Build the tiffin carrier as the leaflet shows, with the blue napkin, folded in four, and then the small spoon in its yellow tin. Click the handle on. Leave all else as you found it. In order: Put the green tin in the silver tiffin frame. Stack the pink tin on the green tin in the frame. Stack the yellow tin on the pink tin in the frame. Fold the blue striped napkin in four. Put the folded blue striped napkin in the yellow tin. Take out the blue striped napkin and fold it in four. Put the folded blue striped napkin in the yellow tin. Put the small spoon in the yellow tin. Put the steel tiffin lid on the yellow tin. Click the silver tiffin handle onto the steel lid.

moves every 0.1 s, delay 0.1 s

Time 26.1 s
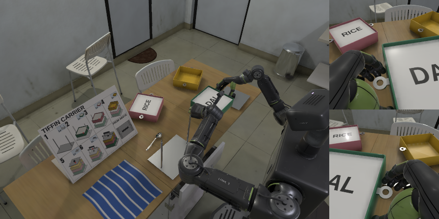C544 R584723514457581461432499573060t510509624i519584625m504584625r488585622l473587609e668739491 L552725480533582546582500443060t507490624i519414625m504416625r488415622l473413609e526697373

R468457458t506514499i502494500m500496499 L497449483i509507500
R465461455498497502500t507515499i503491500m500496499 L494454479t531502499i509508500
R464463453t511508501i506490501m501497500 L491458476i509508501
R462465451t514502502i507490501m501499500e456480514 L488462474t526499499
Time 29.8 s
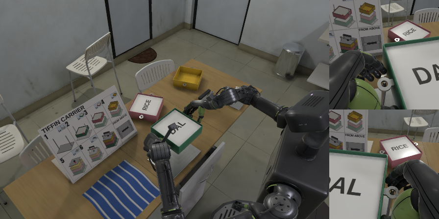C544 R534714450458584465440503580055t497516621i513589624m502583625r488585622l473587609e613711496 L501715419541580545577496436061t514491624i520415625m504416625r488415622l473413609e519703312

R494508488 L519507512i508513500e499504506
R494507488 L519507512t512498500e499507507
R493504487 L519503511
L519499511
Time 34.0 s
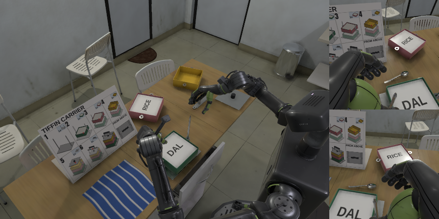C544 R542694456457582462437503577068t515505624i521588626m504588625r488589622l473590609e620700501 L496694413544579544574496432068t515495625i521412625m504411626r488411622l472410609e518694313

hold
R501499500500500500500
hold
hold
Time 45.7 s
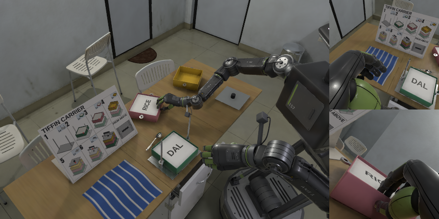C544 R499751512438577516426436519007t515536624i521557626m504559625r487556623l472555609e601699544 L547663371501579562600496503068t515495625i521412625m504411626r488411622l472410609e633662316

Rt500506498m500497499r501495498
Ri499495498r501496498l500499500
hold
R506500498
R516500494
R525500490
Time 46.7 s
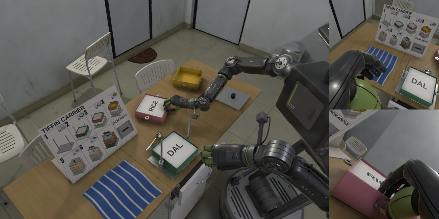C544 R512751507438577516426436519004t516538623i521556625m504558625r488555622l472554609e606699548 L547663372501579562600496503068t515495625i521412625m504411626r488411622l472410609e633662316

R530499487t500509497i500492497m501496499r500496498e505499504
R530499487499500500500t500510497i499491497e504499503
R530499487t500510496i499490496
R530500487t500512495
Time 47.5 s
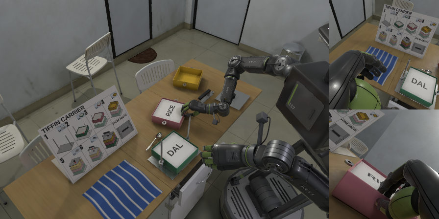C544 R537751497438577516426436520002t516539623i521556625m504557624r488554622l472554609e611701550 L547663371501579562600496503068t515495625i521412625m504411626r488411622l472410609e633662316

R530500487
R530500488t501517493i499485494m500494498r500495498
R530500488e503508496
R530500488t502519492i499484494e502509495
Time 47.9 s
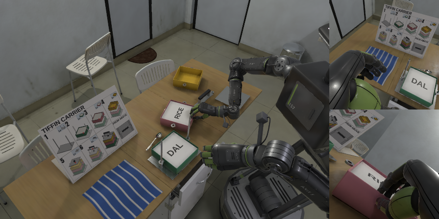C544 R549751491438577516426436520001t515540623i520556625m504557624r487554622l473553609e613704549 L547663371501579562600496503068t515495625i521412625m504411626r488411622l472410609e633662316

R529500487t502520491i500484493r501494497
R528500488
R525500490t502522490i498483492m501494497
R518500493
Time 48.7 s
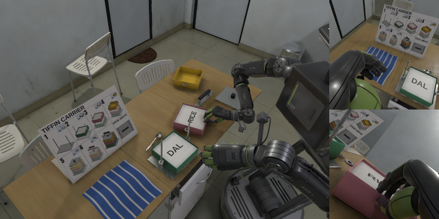C544 R564751486438577516425436520000t517540623i528555626m504555624r487553621l473553609e616709547 L547663371501579562600496503068t515495625i521412625m504411626r488411622l472410609e633663316

R500500500500498501500t501528486i493480490
R500500501500494501500
R500500502500492500500t503529485i501479490m501493497r502492496
R500500502500492500500
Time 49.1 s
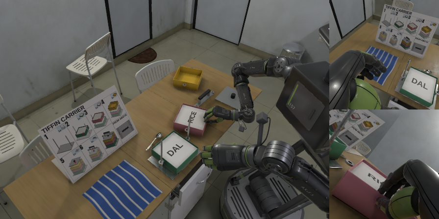C544 R565751485438577512424436516000t517540623i522555625m503555624r487552621l473553609e617706549 L547664371501578562600496503068t515495625i521412625m504411626r488411622l472410609e633663316

R500500501500494501500t501531483i497477488m501493497
hold
Rt502532482i499475488r500495498
R499500500500499501500t501533481i498475487
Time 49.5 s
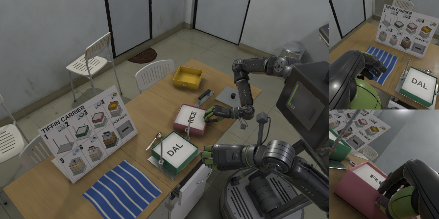C544 R565751486437577508423437511000t517541623i521556626m504555623r488551621l473553609e617704551 L547663371501579562600496503068t515495625i521412625m504411626r488411622l472410609e633663316

hold
hold
R501499500500500500500
Ri499474486r501494497
hold
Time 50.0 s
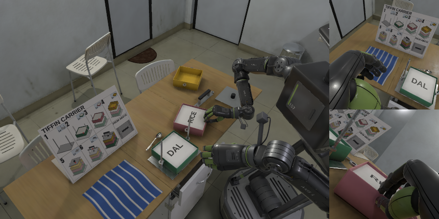C544 R565751485438578508423437510000t517541622i520556626m504555623r487551621l473553609e617704551 L547664371501579562600496503068t515495625i521412625m504411626r488411622l472410609e633663316

hold
R501499500500500500500
hold
hold
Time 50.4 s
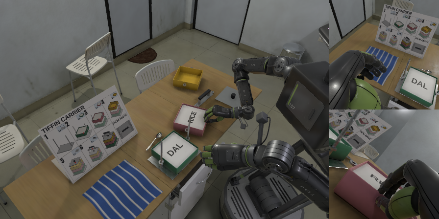C544 R565751485439578509422438511000t517541622i520556626m504555623r487551621l473553609e617704551 L547663371501579562600496503068t515495625i521412625m504411626r488411622l472410609e633663316

Rt500532482
Rt499523488i499481491m500495498r501496498
Rt499507497i500494498m500498499r500499499
Rt500499500i499501500m500501500r500501500l500501500
Rt498497500i496503500m500504500r500504500l500504500
Rt499497500
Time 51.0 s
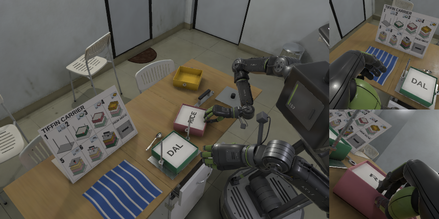C544 R565751485438578508422438511002t518540623i522558626m504555623r487552621l473553609e617704551 L547663371501579562600496503068t515495625i521412625m504411626r488411622l472410609e633663316

hold
R501498501t499491501i499508500m500507501r500512500l500511500
R500494501500500501500t498479502i499519500m500520502r500518501l500522500
R499488501500500502500t498476502i500522500r500524501l499523500
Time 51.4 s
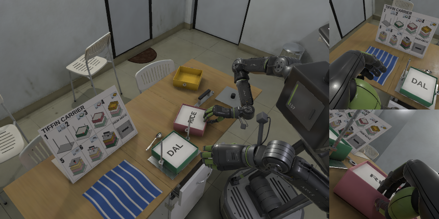C544 R565750485438578508423438510013t517534623i521563626m504562624r487560621l473562610e617704551 L547663371501579562600496503068t515495625i521412625m504411626r488411622l472410609e633663316

R499483500m500517501l500513500
R500480500r500511500l500509499
R500479500
R501482500t500498500
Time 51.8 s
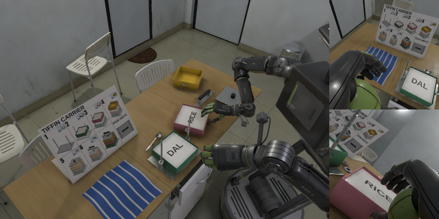C544 R564743486437577508424436511054t515513625i521582626m504581625r487581622l472582609e617701553 L547663371501579562600496503068t515495625i521412625m504411626r488411622l472410609e633663316

R501489500l500502500
hold
hold
hold
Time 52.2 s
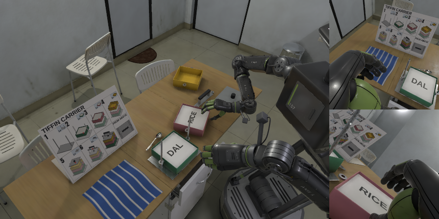C544 R564740486437577508424436510056t515511625i521582626m504582625r487582622l472585609e616700553 L547663371501579562600496503068t515495625i521412625m504411626r488411622l472410609e633663316

hold
hold
R501500501
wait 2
R500498501500499500500 L502500502i500501500m500501500r500501500
R497493504498497498500 L503505509500499500500t500496500i500505500m500505500r500505500l500504500
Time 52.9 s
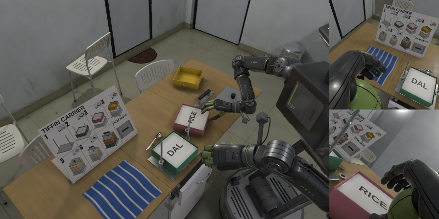C544 R564740486437577508424436510056t515511625i521582626m504582625r487582622l472585609e617699554 L547663371501579562600496503068t515495625i521412625m504411626r488411622l472410609e633663316

R493488508496495496500 L503513518500497500500l500504500
R489488512495494493500 L504521529500496500500i500505500m500505500r500505500l500503500
R487491515494493492500 L505527536499495500500t500497500r500502500l499499499
R486493516493492491500 L506529540499495501500t500491500i500505500m500503500l499498498
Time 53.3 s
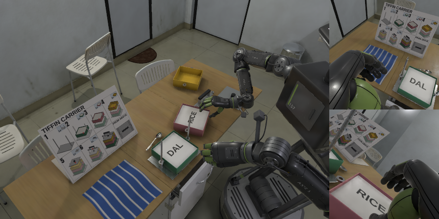C544 R561736489443582500418443508056t515511625i521582626m504582625r487583622l472585609e618684561 L548671381498579562600496508059t515491625i521417625m504417626r488417622l473417611e632666316

R486495516493491491500 L506531541500494501500t500498500i500501500m500501500l499497498
R486497517493491491500 L506531541500494501500t500490499i500505499m500503499l500499498
R486498517493491491500 L506530541500494500500t500503500i500498500m500499500
R486498516493491491500 L506530541500494500500m500499500
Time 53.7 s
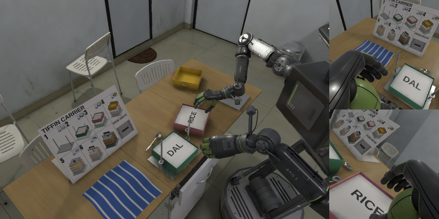C544 R555736496456588484411455503056t515511625i521582626m504582625r487583622l472585609e623666566 L550684398492579561599498516048t515484624i521421625m504419625r488417622l473415609e627671320

R486499516494491491500 L506531541499494500500e479513519
R486499516494492491500 L506531541499494501500e478514522
R486499516493492491500 L506530541500494501500
R486499516493491490500 L506530540500494500500
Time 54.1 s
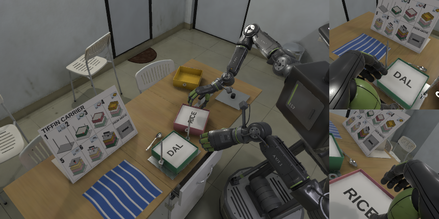C544 R549736503471591471405468495056t515511625i521582626m504582625r487583622l472585609e627658567 L551698416486580559597498525055t515488625i521418625m504418625r488417622l473415609e618678329

R487500515494492490500 L506529538500495500500
R491500511495494493500 L505523530500496501500
R494499507496495496500 L504517522500496501500
R495498507497496496500 L504513517
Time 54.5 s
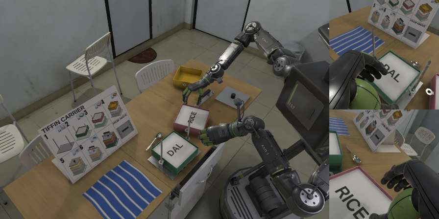C544 R544736508486591460403479487056t515511625i521582626m504582625r487583622l472585609e626656566 L553709431482579558595499532056t515488625i521418625m504418625r488417622l473415609e611686341

R494498507497497496500 L504512517499498500500e491506517
R493499507497496496500 L503514519499497500500
R491499508496495495500 L503517524500496500500
R490500510495494494500 L504521528500496500500
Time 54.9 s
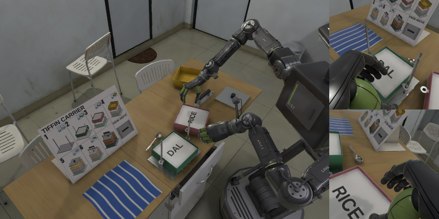C544 R541736511494589455403484482056t515511625i521582626m504582625r487583622l472585609e619650563 L554715439479580557593499536056t515488625i521418625m504418625r488417622l473415609e608690349

R489500511495494493500 L505524532500495501500
R488501513494493492500e470493485 L506527536499495501500e493518541
R488501513494492492500e469497483 L506529539499495501500e494516545
R488500512494493492500e471503484 L506529538500495501500e498517544
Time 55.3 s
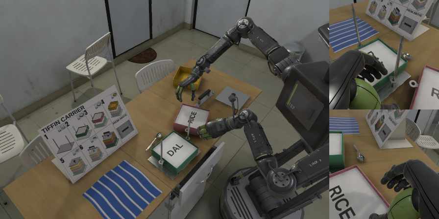C544 R536737516508585448404493473056t515511625i521582626m504582625r487583622l472585609e607647557 L555727454475580554591500542056t515488625i521418625m504418625r488417622l473415609e605698366

R491500510495495493500 L506524531500495500500e501515538
R494499507497496495500 L504516523500496500500e501509529
R497499504498497497500 L503509513
hold
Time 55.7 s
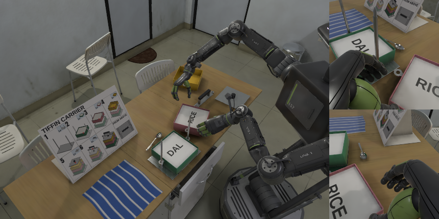C544 R532737520520580444406500466056t515511625i521582626m504582625r487583622l472585609e599649552 L556736467471580553588500548056t515488625i521418625m504418625r488417622l473415609e605703378

hold
hold
hold
L501499500
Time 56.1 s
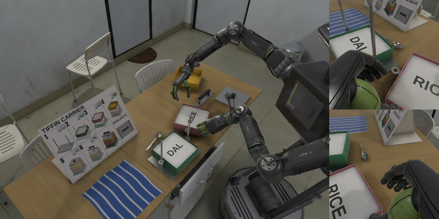C544 R532737521521580443406500466056t515511625i521582626m504582625r487583622l472585609e599650552 L556737467471580553588500548056t515488625i521418625m504418625r488417622l473415609e605703378

hold
R502498499
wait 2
R501497499
R501490499
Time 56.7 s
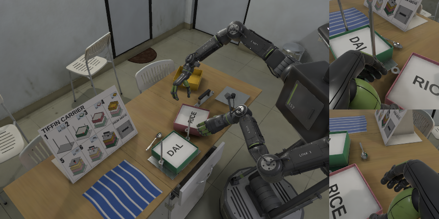C544 R532737521521580443406500466056t515511625i521582626m504582625r487583622l472585609e599649552 L556737467471580553588500548056t515488625i521418625m504418625r488417622l473415609e605703378

R502482499
R502475499
R501471499
R501474499
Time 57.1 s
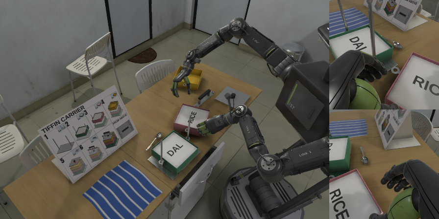C544 R532728521521580443406500466056t515511625i521582626m504582625r487583622l472585609e602643553 L556737467471580553588500548056t515488625i521418625m504418625r488417622l473415609e605703378

R502481499
R502490499
hold
hold
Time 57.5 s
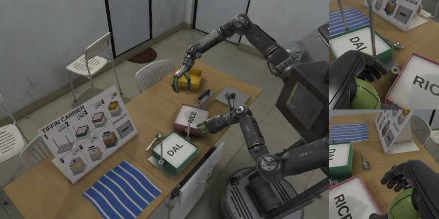C544 R532723521521580443406500466056t515511625i521582626m504582625r487583622l472585609e603640553 L556737467471580553588500548056t515488625i521418625m504418625r488417622l473415609e605703378

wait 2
R500498499500501501500
R498497498499502502500
R494495498498505502500
R490494498496508503500e502503502
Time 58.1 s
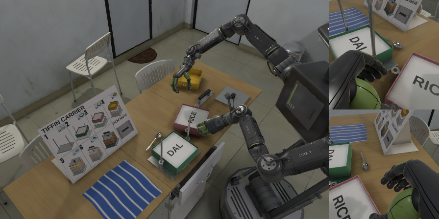C544 R531723520518579442405498468056t515511625i521582626m504582625r487583622l472585609e604641553 L556737467471580553588500548056t515488625i521418625m504418625r488417622l473415609e605703378

R487493498495511504500e502503502
R485492498494513505500e502504503
R482491500494516505500e505505505
R481490503493519504500e506506506
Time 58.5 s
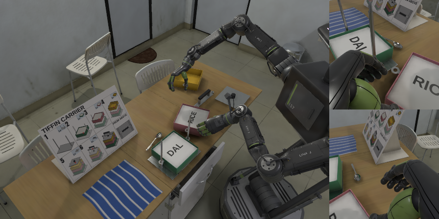C544 R523720520503575434402491485056t515511625i521582626m504582625r487583622l472585609e605642555 L556737467471580553588500548056t515488625i521418625m504418625r488417622l473415609e605703378

R482491506492522502500e508507507
R483494510492524500500e508507507
R485497512492524498500e508509507
R489501516493525495500e510510508
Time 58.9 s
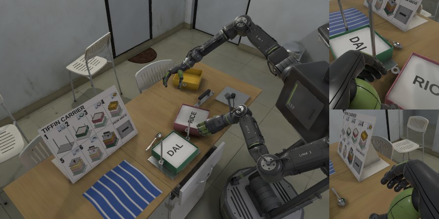C544 R514717523479568429402490519056t515511625i521582626m504582625r487583622l472585609e609645557 L556737467471580553588500548056t515488625i521418625m504418625r488417622l473415609e605703378

R494505520494525493500e512512509
R500508523497523491500e514513510
R507512526500519488500e515517510
R512513525504512488500e516518510
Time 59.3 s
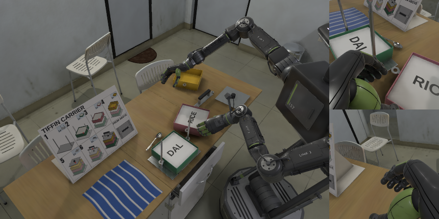C544 R511720532463567435415503552056t515511625i521582626m504582625r487583622l472585609e615650562 L556737467471580553588500548056t515488625i521418625m504418625r488417622l473415609e605703378

R515513519507504488500e515523509
R515510514508498490500e513523507
R515509508507492491500e511525506
R515508503506488492500e509525504
